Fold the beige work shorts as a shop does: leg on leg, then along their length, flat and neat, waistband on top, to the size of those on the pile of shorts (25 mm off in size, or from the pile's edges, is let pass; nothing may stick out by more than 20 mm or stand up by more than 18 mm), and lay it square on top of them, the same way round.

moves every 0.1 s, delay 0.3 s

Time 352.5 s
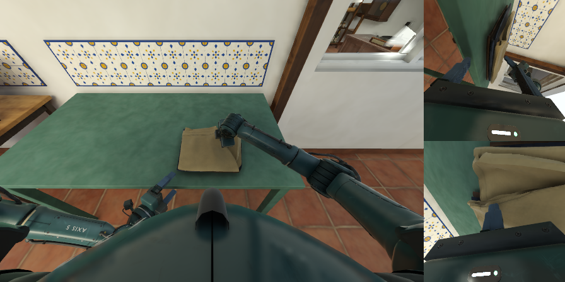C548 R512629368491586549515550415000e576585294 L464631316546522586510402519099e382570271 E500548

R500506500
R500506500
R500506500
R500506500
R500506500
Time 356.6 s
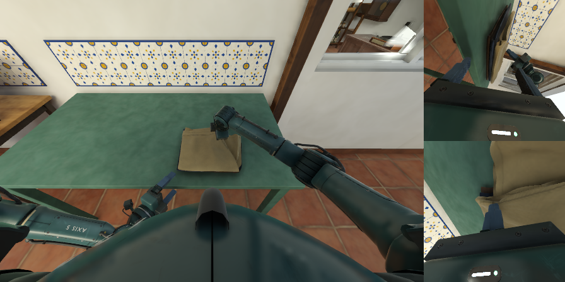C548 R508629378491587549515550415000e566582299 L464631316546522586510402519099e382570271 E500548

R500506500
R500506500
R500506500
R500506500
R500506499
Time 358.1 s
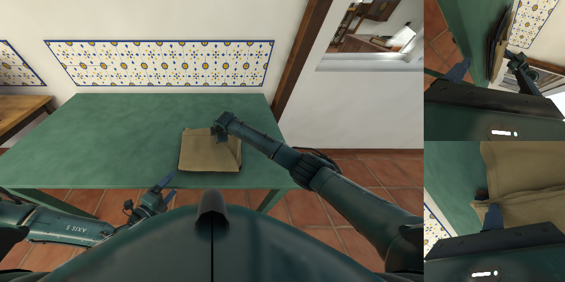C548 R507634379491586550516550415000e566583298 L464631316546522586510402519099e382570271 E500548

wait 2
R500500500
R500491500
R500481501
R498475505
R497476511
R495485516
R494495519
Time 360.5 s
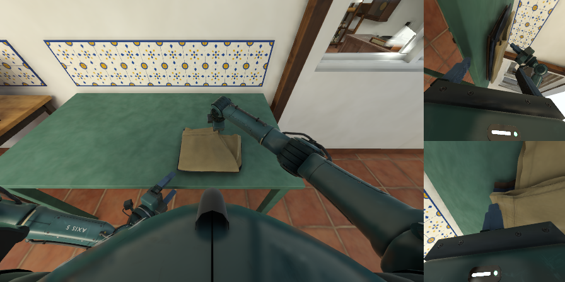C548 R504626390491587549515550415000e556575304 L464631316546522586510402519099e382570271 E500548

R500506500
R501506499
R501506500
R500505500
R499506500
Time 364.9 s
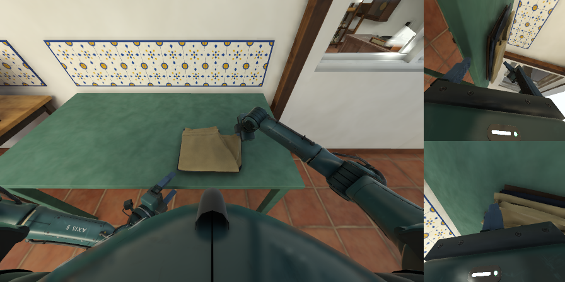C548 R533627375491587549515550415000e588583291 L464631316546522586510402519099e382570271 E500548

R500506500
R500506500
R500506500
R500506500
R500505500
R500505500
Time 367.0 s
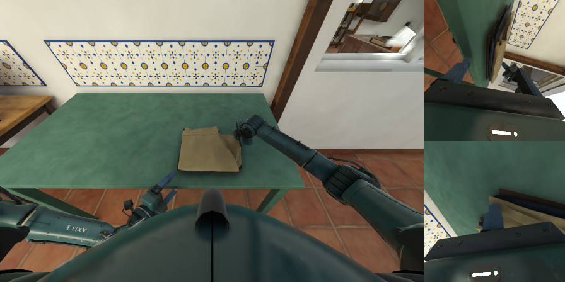C548 R533636375491586549515550415000e586585290 L464631316546522586510402519099e382570271 E500548

R501501499
hold
hold
R500499500
R500491500
R500481500
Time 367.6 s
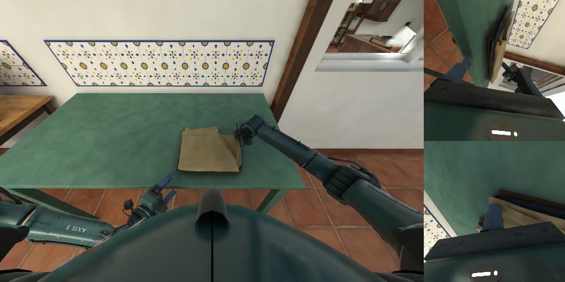C548 R533636375491586549515550415000e586585290 L464631316546522586510402519099e382570271 E500548

R500478497
R500482490
R500490481
R500496475
R499500482
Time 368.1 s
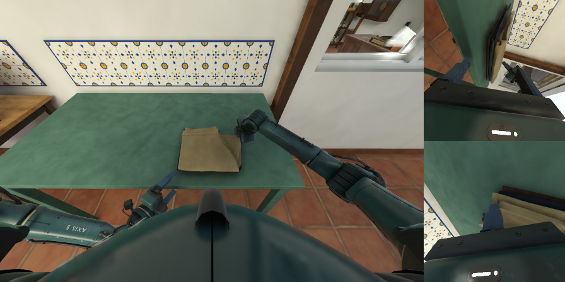C548 R533628373491587549516550415000e588584290 L464631316546522586510402519099e382570271 E500548

R500500493
hold
hold
R500502500
R500504501
R500506500
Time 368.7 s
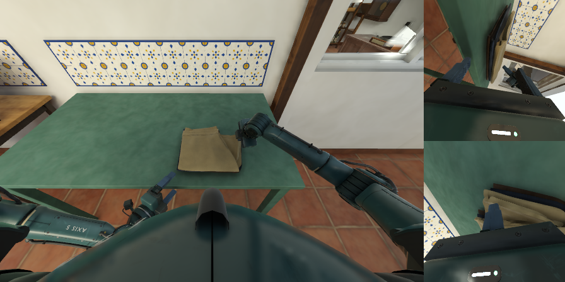C548 R533627366491587549515550415000e592585287 L464631316546522586510402519099e382570271 E500548

R500506500
R500506500
R500506500
R500506500
R499505500
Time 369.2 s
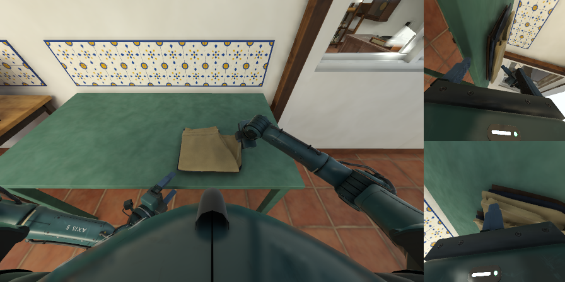C548 R534630366491587549515550415000e592585286 L464631316546522586510402519099e382570271 E500548

R499505500
R500506500
R501507500
R500506500
R500506500
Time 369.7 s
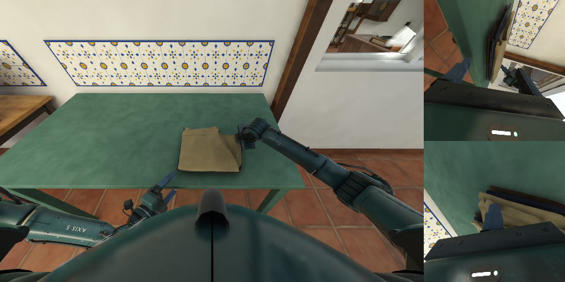C548 R533633366491587549515550415000e591586286 L464631316546522586510402519099e382570271 E500548

R500506500
R500506500
R500506500
R500506500
R500500500
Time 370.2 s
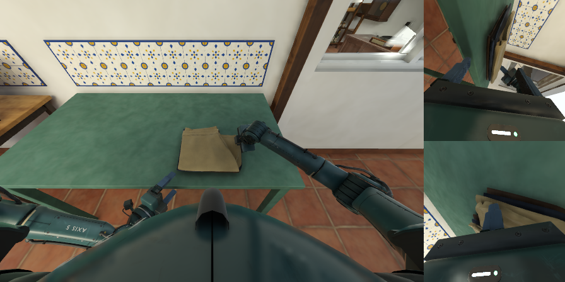C548 R533636366491586549515550415000e591587285 L464631316546522586510402519099e382570271 E500548

hold
hold
hold
hold
hold
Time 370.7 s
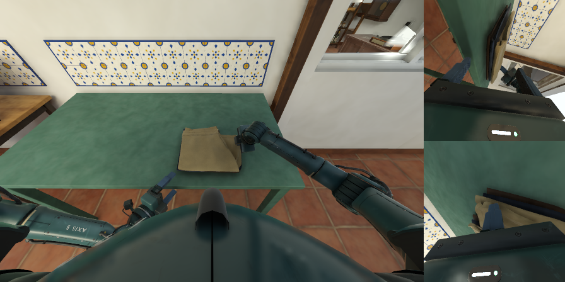C548 R533636366491587549515550415000e591587285 L464631316546522586510402519099e382570271 E500548

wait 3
R500499500
R500491500
R500481499
R500478496
R499482490
R499490480
R499497474
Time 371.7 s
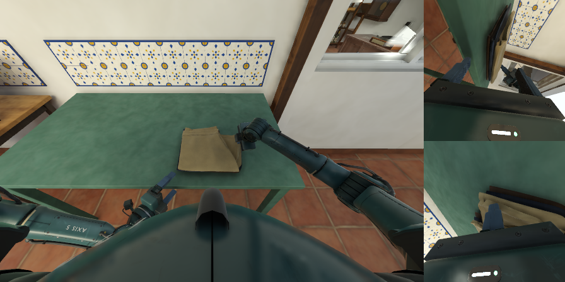C548 R533630366491587549516550415000e592586286 L464631316546522586510402519099e382570271 E500548

R499500481
R500500493
hold
hold
hold
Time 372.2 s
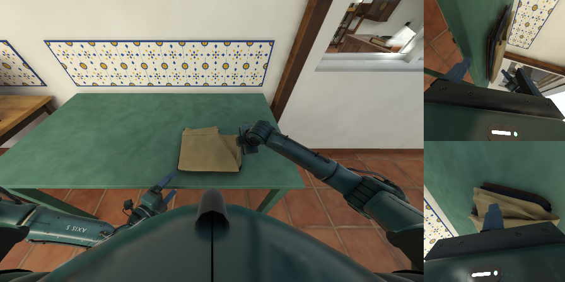C548 R533627357491586549515550415000e596586282 L464631316546522586510402519099e382570271 E500548

R499503500
R499505500
R500506500
R500506500
R500506500
R500506500
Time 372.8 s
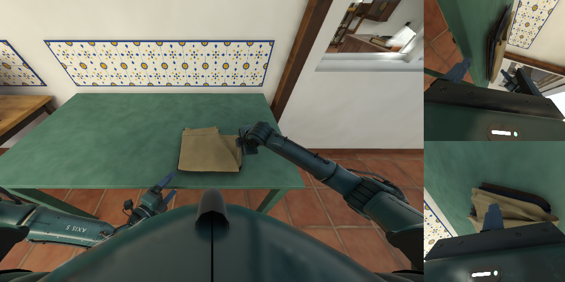C548 R533629357491587549515550415000e596587282 L464631316546522586510402519099e382570271 E500548

R500506500
R500506500
R500506500
R500506500
R500506500
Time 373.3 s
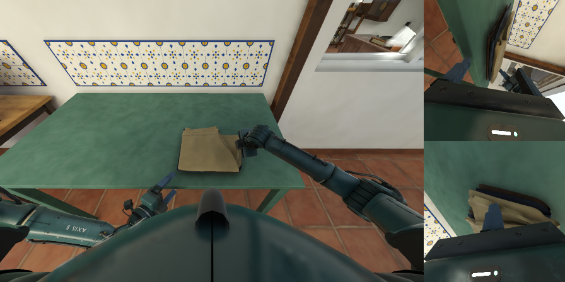C548 R533632357491587549515550415000e595588281 L464631316546522586510402519099e382570271 E500548

R500506500
R500506500
R500506500
R500506500
R500506500
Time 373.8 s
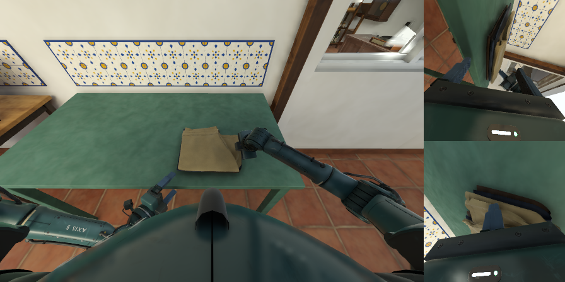C548 R533635357491587549515550415000e595589281 L464631316546522586510402519099e382570271 E500548

R500500500
hold
hold
hold
hold
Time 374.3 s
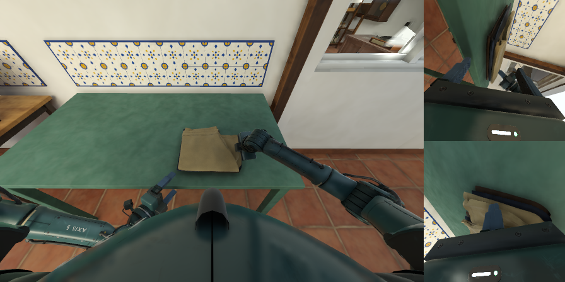C548 R533636357491586549515550415000e595589280 L464631316546522586510402519099e382570271 E500548

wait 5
R500499500
R500491500
R499481499
R490474495
R480474489
R471483485
R467494482
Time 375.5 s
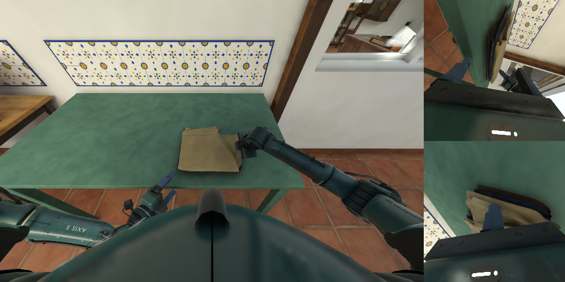C548 R532631356491587549515550415000e595587282 L464631316546522586510402519099e382570271 E500548

R464500481
R466501482
R479501488
R493500495
hold
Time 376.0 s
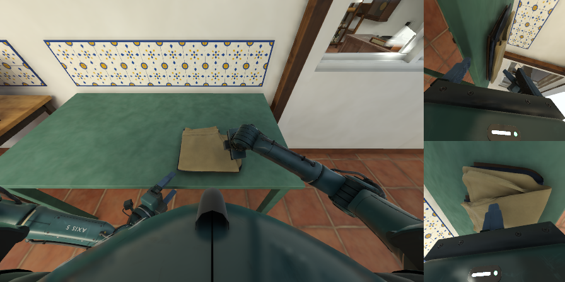C548 R515625347491586550516550415000e585591285 L464631316546522586510402519099e382570271 E500548

hold
R494502498
R489503495
R487504492
R488503493
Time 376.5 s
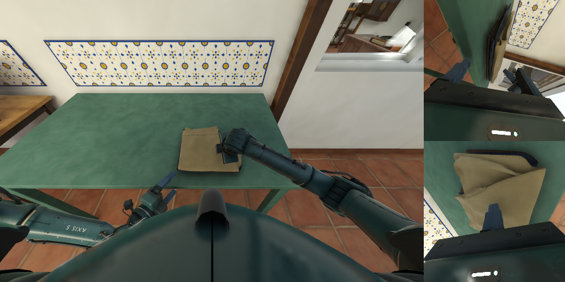C548 R512625346491586550515550415000e583591285 L464631316546522586510402519099e382570271 E500548

R492502495
hold
hold
R500499500499500500500
hold
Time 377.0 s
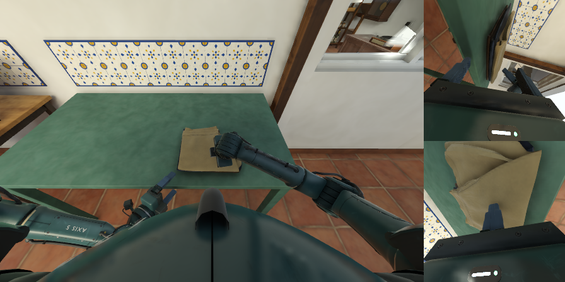C548 R507626343491586550516550415000e580593285 L464631316546522586510402519099e382570271 E500548

hold
R500501501
R500503500
R500505500
R500506500
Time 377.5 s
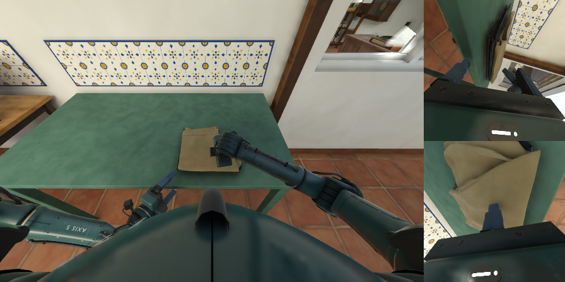C548 R507626343491587549515550415000e580593286 L464631316546522586510402519099e382570271 E500548

R500506500
R500506500
R500506500
R500506500
R500506500
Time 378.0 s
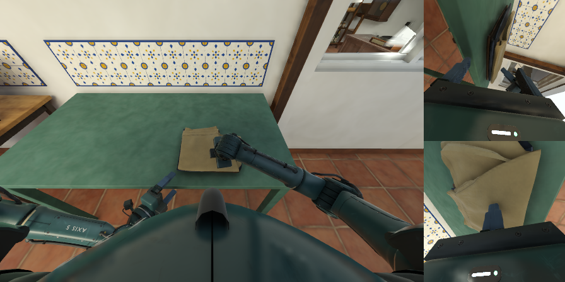C548 R507629343491587549516550415000e580593285 L464631316546522586510402519099e382570271 E500548

R500506500
R500506500
R500506500
R500506500
R500506500
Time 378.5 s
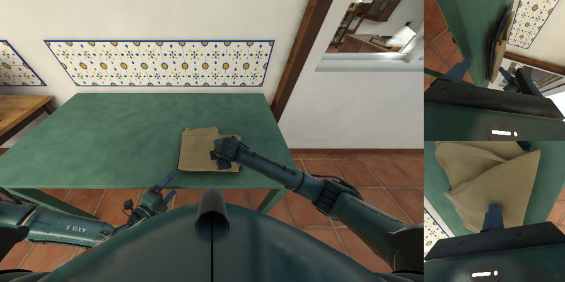C548 R507632343491587549515550415000e580594284 L464631316546522586510402519099e382570271 E500548

R500506499
R500507499
R500508499
R500499500
hold
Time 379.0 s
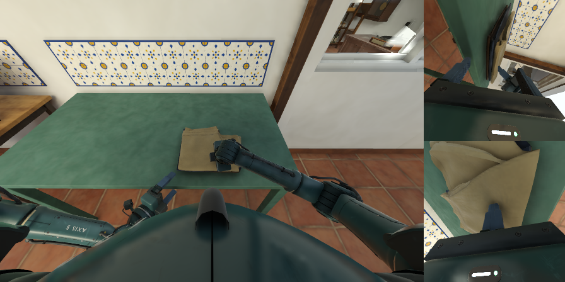C548 R507634343491586549515550415000e579595283 L464631316546522586510402519099e382570271 E500548

R500501500
R500502499500500500500
hold
hold
hold
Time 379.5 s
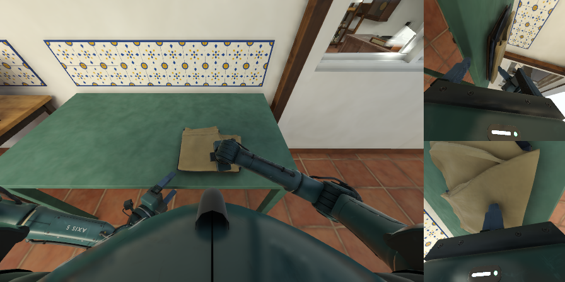C548 R507634343491587549515550415000e579595283 L464631316546522586510402519099e382570271 E500548

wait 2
R500499499
R500491499
R500482500
R496479500
R491482500
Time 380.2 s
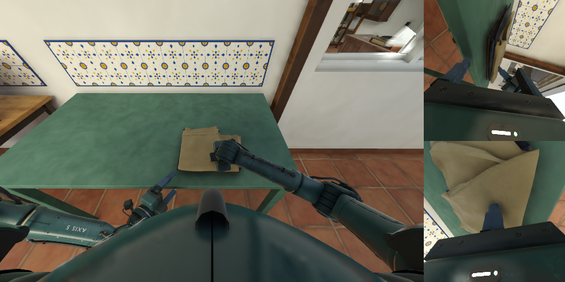C548 R507632343491587549515550415000e580595284 L464631316546522586510402519099e382570271 E500548

R482490499
R478496499
R484499499
R494500499
hold
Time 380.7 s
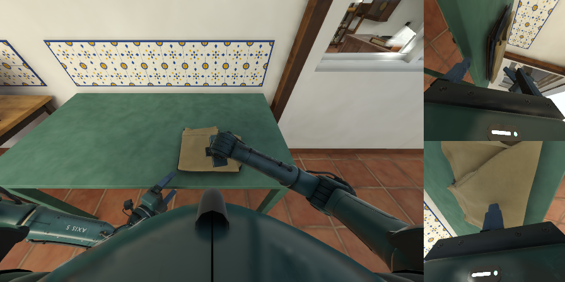C548 R501625342491587549515550415000e574593287 L464631316546522586510402519099e382570271 E500548

hold
hold
R500503500
R500505500
R500506500
R500506500
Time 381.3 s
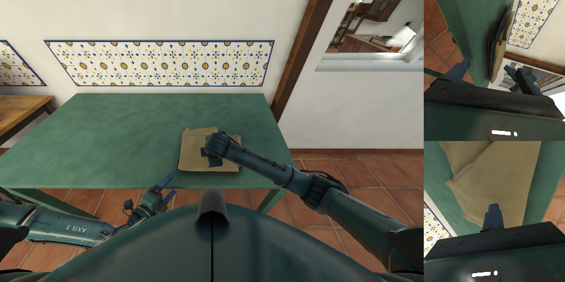C548 R499626342491587549515550415000e572593288 L464631316546522586510402519099e382570271 E500548

R500506500
R500506500
R500506500
R500506500
R500506500
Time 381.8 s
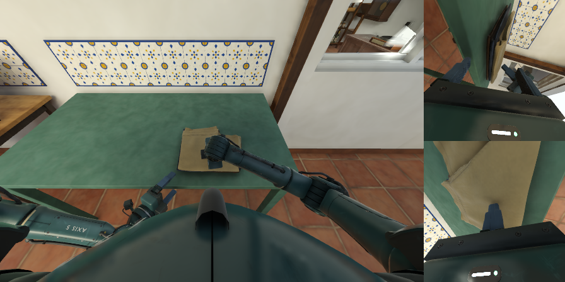C548 R499629342491587549515550415000e572594287 L464631316546522586510402519099e382570271 E500548

R500506500
R500506500
R500506500
R500506500
R500506500
